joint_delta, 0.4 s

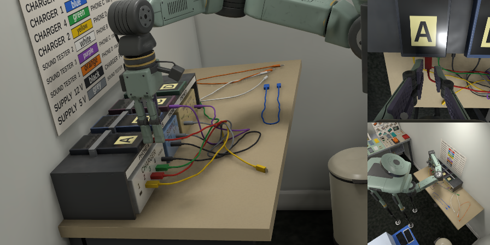R joints -25 107 -85 92 107 -94 73, 377 508 938, 0 0 -100, 72 -70 0, 20. Torso joints 619. Base. Camera -564 892 1360, 83 -40 -38, -49 -86 -17

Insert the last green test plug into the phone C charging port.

R583523536583533497553523
